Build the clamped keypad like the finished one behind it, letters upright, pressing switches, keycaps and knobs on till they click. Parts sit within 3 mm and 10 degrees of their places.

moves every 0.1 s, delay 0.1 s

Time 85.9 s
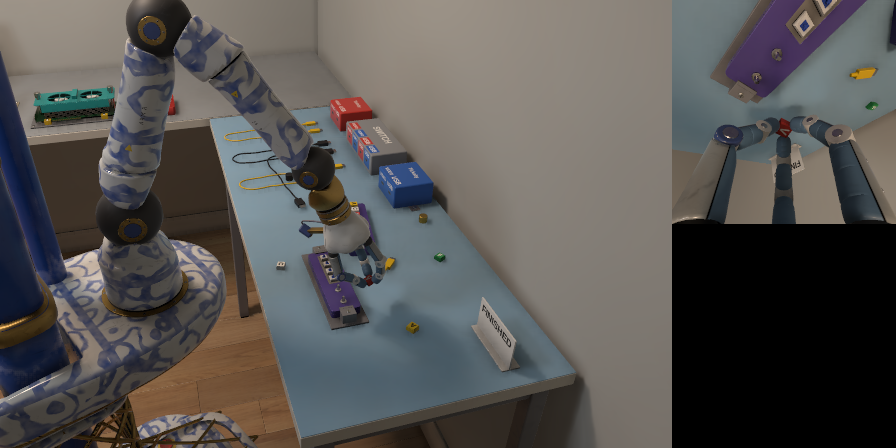C534 R514681476537593500581467548016t500485647i515508646m486508647e435564478

R468505544504513524500
R472509538500512524500
R481514526499508518500
R489517515499505511500
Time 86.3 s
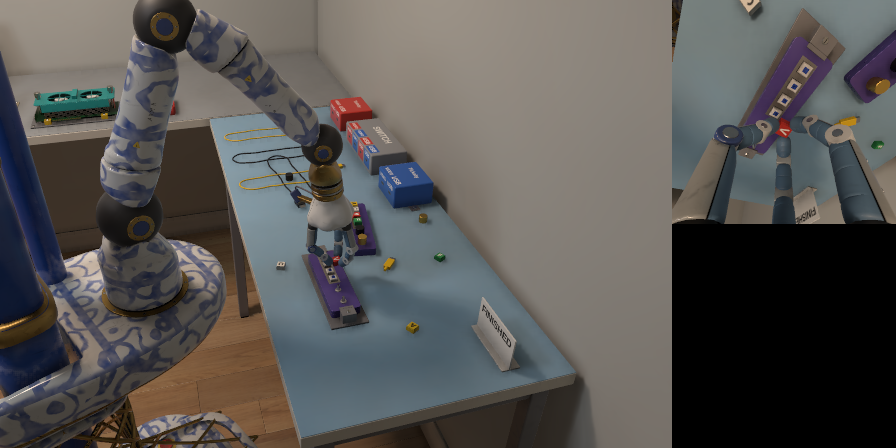C534 R499685495505600500596495529016t500485647i515508646m486508647e437566488

R495513506
R499507502500500502500
R500503500
hold
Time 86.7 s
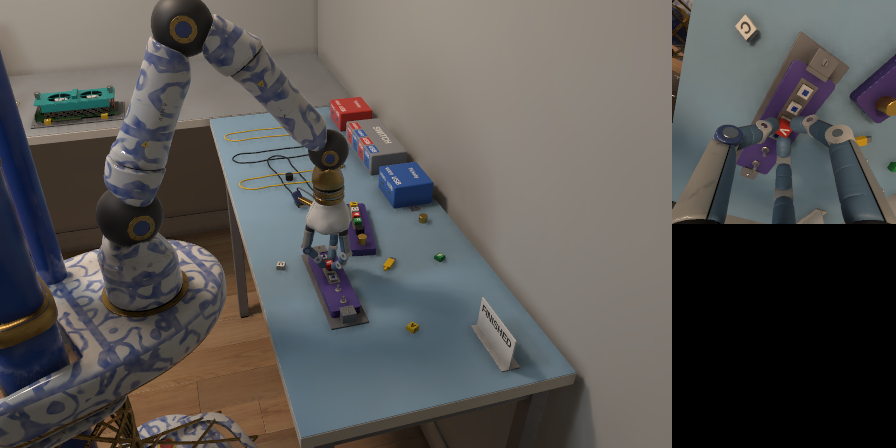C534 R498689496500600500596500528016t500485647i515508646m486508647e441568490

hold
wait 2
R501500500500501499500i493498497m507498496
R501501500500502499500
R500502500500502499500
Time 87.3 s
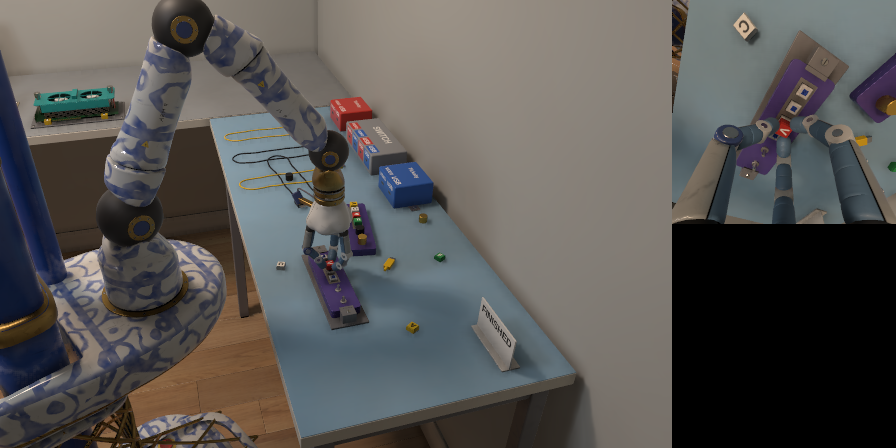C534 R498689496501600500596499526016t500485646i514509646m486508646e441568490

R500503500
R500503500
R500503500
hold
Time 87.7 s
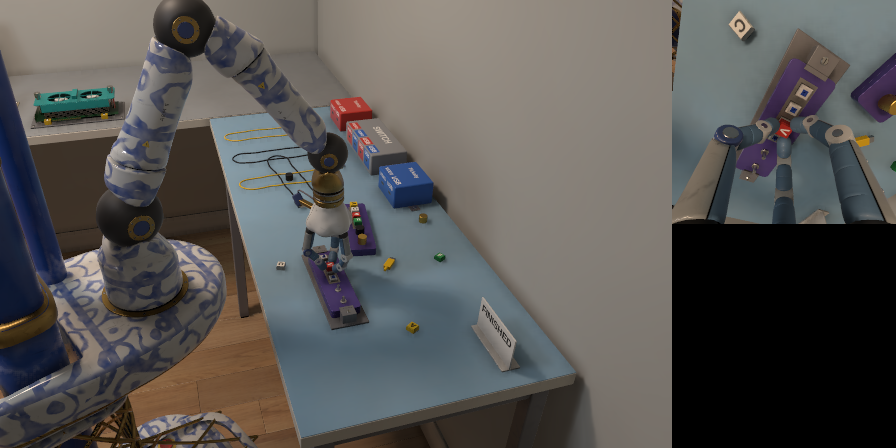C534 R498690496502600500597499525016t500485646i514509646m486508646e442569491

hold
hold
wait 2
Rt500502499i497499499m504499499
Rt500499500i499500500m501500500
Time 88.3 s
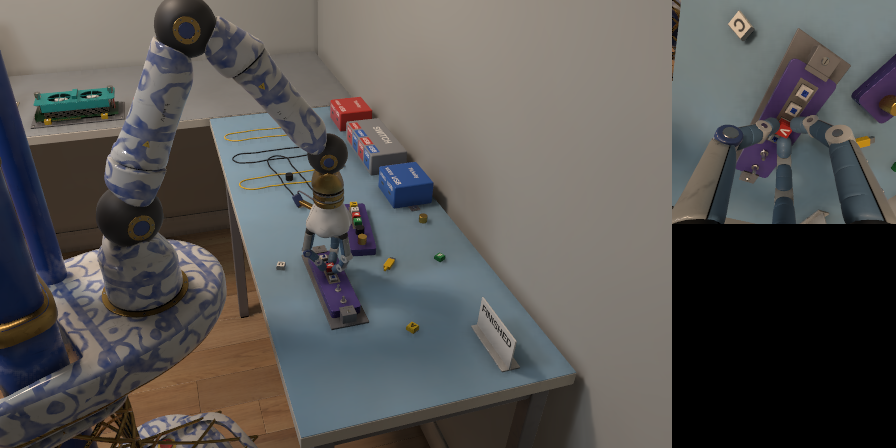C534 R498690496502600500597499525016t500485646i514509646m486508646e442569491

Ri501500500m499500500
Rt500498500i501501500m499501500
Rt500498500i502501500m498501500
Rt500497500i502502500m498502500
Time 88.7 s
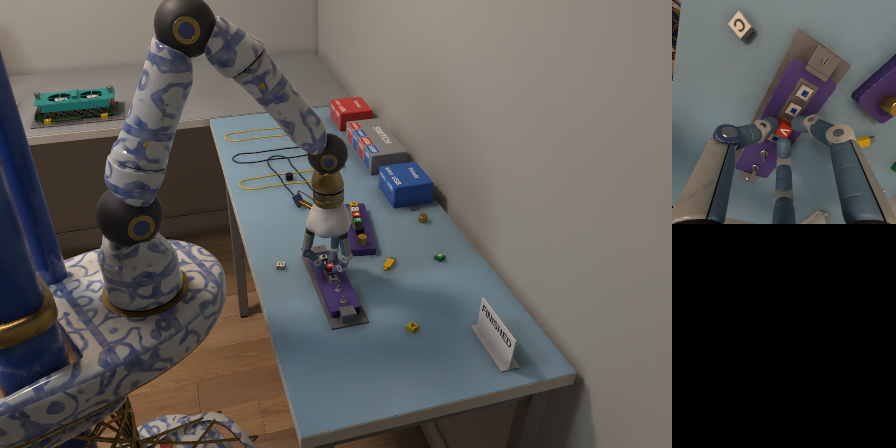C534 R498690496502600500597499525019t500484647i516509647m484509647e442569491

Ri502502500
Rt500497500i501501500m499501500
hold
hold
hold
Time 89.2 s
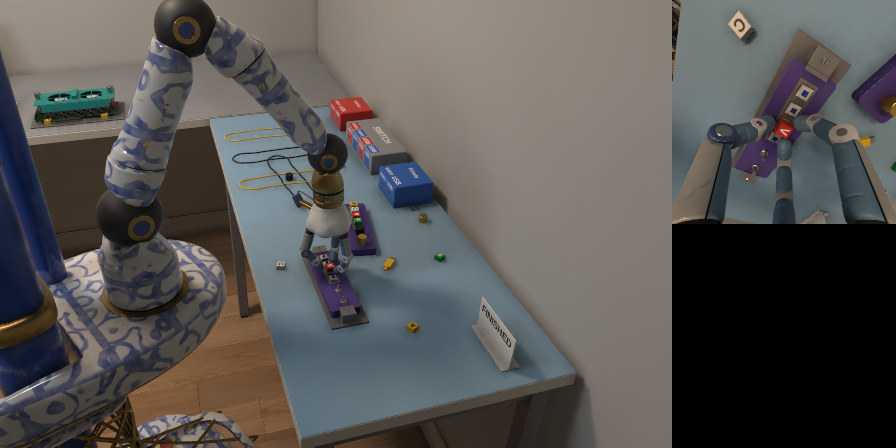C534 R498690496502600500597499525026t500479647i518511647m482511647e442569491

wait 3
R500496500
R500489500
R500487500
R500492500
hold
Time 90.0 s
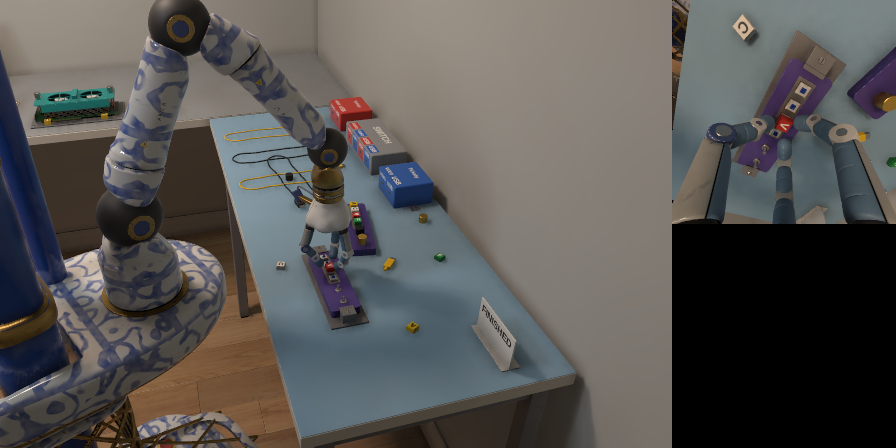C534 R498687496502600500597498526026t500479647i518511647m482511647e439567490

hold
hold
R500501500500500501500t500505500i495497500m505497500
R500501500500500502500
R500501501t500505500i495496500m505497500
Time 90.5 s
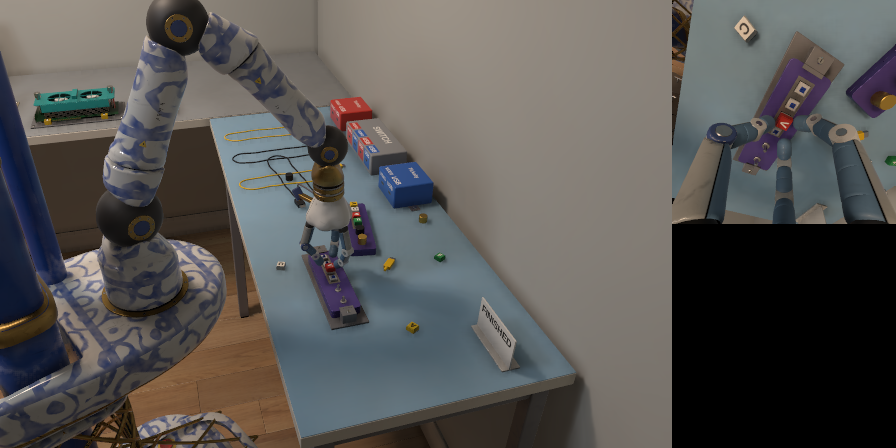C534 R498687496501600500597499526021t500482647i516510647m484510647e440568490

R500501500t500505500i495496500m505497500
R500501500t500505500i495497500m505497500
R500502500t500505500i494497499m505496499
R500503500t500505500i494497499m505496499
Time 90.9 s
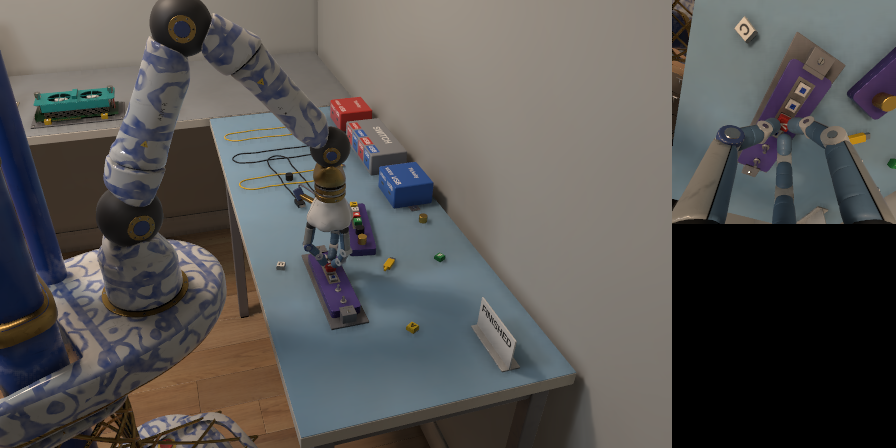C534 R498687496500600500597500525009t500487647i511506647m489507647e440568490

R500503500t500505500i495497500m505497500
R500505500t500505500i496497500m504498500
R500507500t500505497i494496496m506497496
R500510500t500506497i494497497m506497497
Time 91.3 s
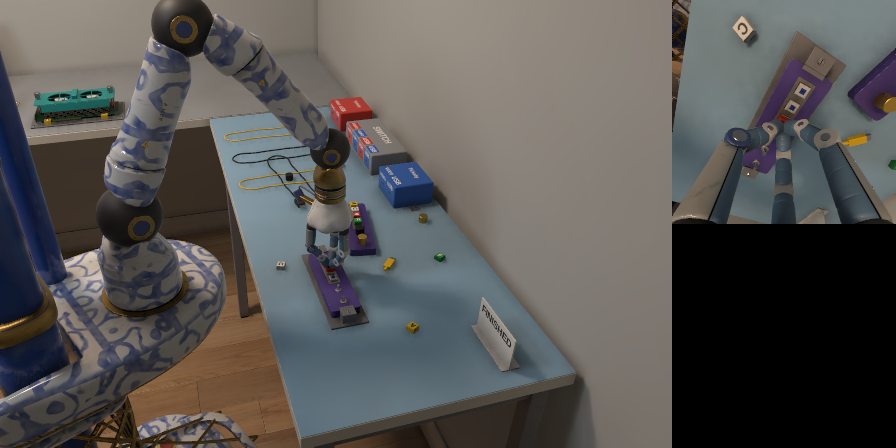C534 R498688496500600500597500525000t500492648i506503647m493503647e441568490

R499510500
R499509499t500508496i491496496m509496496
hold
hold
R499505500t500506497i493497497m507497497
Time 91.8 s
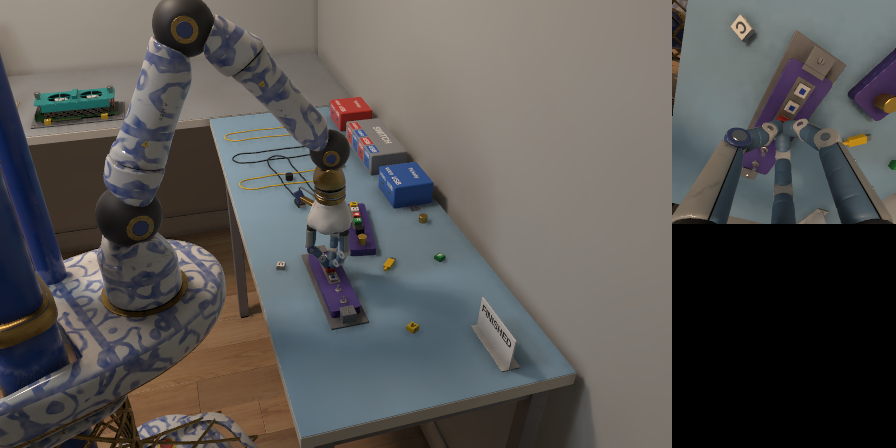C534 R499688496500600500597499525000t500492647i506503646m493502646e441568490

R497501500500500500500t500498499i501502499m499502499
R486492505501498496500t500489499i510507500m490507500
R474484510502495493500t500486500i514508500m487508500
R461485515502492494500
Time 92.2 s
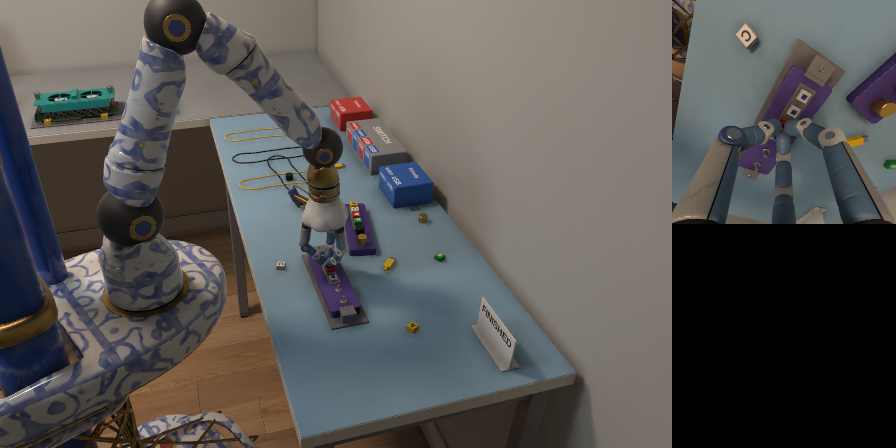C534 R495686498504600501596496527010t500485646i510506646m489506646e438567489

R456494518502491497500
R458501519499491502500
R462504517497492506500
R473509512497495507500
